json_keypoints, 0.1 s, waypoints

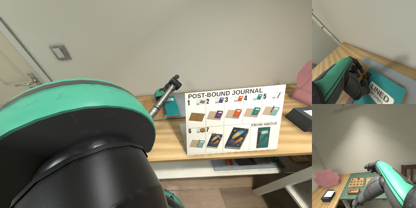R 380 -427 568, 67 43 -60, 67 -71 24, 96, tips 15 -12 123, 21 106 124, 4 106 125, -13 107 122, -28 104 102. L 427 608 28, 10 13 -99, 54 -84 -6, 10, tips 17 -29 106, 18 -65 108, 6 -43 74, -9 -40 65, -21 -38 59. Base. Head 58 38. Camera 89 73 532, 36 67 -65, 84 -53 -8
{"right": {"points": [299.5, -479.2, 639.7, 341.7, -386.3, 553.9, 419.0, -468.1, 581.7], "thumb": [14.9, -12.0, 123.1], "index": [21.1, 105.6, 124.2], "middle": [3.9, 106.3, 125.3], "ring": [-12.5, 106.7, 121.6], "little": [-28.1, 104.4, 102.2]}, "left": {"points": [415.4, 592.4, 146.0, 435.0, 595.2, 26.7, 419.0, 620.1, 28.3], "thumb": [17.3, -29.4, 105.9], "index": [17.7, -64.8, 107.9], "middle": [5.8, -43.3, 73.6], "ring": [-9.4, -39.9, 65.4], "little": [-20.9, -38.5, 59.1]}, "base": [0.0, 0.0, 0.000], "head": [1.011, 0.663]}

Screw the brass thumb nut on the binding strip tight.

{"right": {"points": [298.1, -478.3, 640.7, 340.7, -385.6, 554.9, 417.8, -467.7, 583.0]}, "left": {"points": [417.3, 592.6, 144.3, 435.2, 596.9, 24.8, 418.2, 620.2, 26.6], "thumb": [17.6, -29.1, 106.7], "index": [17.2, -64.4, 107.8], "middle": [6.2, -43.4, 73.1], "ring": [-9.5, -39.9, 64.1], "little": [-21.5, -38.7, 59.1]}, "base": [-0.6, 0.2, 0.000], "head": [1.009, 0.662]}
